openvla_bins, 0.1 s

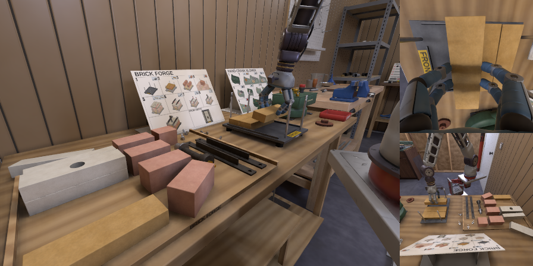R 298 -99 755, -10 89 45, -66 -40 64, 50, tips 18 -33 146, 18 34 146, -18 33 146, -18 -33 146. Base. Camera 1096, -1 -94 -34

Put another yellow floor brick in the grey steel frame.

128 128 128 128 128 128 72 128 128 128 128 128 128 128 128 128 128 128 128 128 128 128
